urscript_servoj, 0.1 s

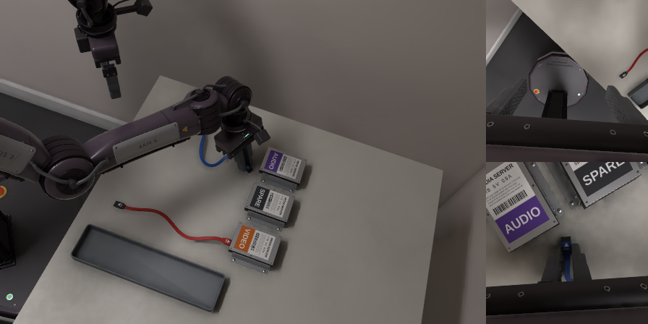R joints 34 7 -23 59 -6 -85 86, 630 -217 18, 14 -28 -95, -89 -45 0, 13. L joints 139 -7 -130 111 -32 31 -153, 374 -42 231, 0 0 -100, 0 -100 0, 110. Torso joints 767. Camera 365 -720 985, 23 45 -86, 94 -32 9
servoj([0.5892, 0.1268, -0.4036, 1.0272, -0.0990, -1.4858, 1.4965]) # right
rq_move(226) # right
servoj([2.4224, -0.1197, -2.2634, 1.9408, -0.5565, 0.5460, -2.6731]) # left
rq_move(0) # left
set_torso([0.767])

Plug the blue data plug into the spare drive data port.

servoj([0.4848, 0.1718, -0.3768, 1.2160, -0.1485, -1.5302, 1.4443]) # right
rq_move(255) # right
servoj([2.4233, -0.1201, -2.2620, 1.9417, -0.5570, 0.5457, -2.6716]) # left
